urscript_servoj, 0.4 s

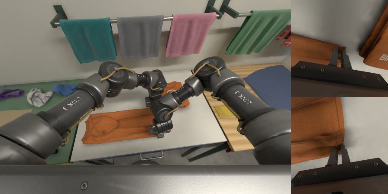R joints 78 1 -126 114 -62 -33 12, 350 -72 868, 14 2 -99, 14 -99 0, 12. L joints 77 -17 -122 50 -61 9 -9, 513 -56 867, -4 -1 -100, 14 -99 0, 11. Torso joints 872. Base. Head 0 54. Camera 122 0 1558, 58 0 -81, 0 -100 0
servoj([1.3659, 0.0260, -2.2022, 1.9842, -1.0850, -0.5710, 0.2164]) # right
rq_move(227) # right
servoj([1.3413, -0.3011, -2.1208, 0.8793, -1.0636, 0.1580, -0.1606]) # left
rq_move(229) # left
set_torso([0.872])
set_base([0.000, 0.000, 0.0000])
set_head([-0.0005, 0.9499])

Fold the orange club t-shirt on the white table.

servoj([1.3622, 0.0137, -2.1989, 1.9723, -1.0879, -0.5665, 0.2196]) # right
rq_move(236) # right
servoj([1.3427, -0.2847, -2.1168, 0.9022, -1.0612, 0.1466, -0.1570]) # left
rq_move(254) # left
